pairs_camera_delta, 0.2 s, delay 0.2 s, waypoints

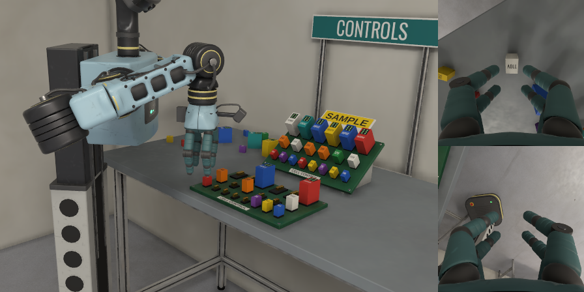R -38 40 981, -3 96 28, -16 27 -95, 36, tips 18 -26 131, 19 26 131, -19 26 131, -19 -26 131. L -73 -88 1977, -3 96 28, 95 -6 32, 34, tips 19 25 131, 19 -25 131, -19 -25 131, -19 25 131. Base. Camera 541, 2 -96 -28

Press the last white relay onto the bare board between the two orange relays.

R: position x=+1 y=+0 z=+0 grip=-1 index index_x=+0 index_y=+0 index_z=+0 middle middle_x=+0 middle_y=-1 middle_z=+0 ring ring_x=+0 ring_y=+0 ring_z=+0 | L: position x=+0 y=+2 z=+1 rotation rx=+0.2 ry=+0.1 rz=-0.1 grip=+1 thumb thumb_x=+0 thumb_y=+0 thumb_z=+0 index index_x=+0 index_y=+0 index_z=+0 middle middle_x=+0 middle_y=+0 middle_z=+0 ring ring_x=+0 ring_y=+0 ring_z=-1 | base forward=+0 left=+0 turn_left=+0.0
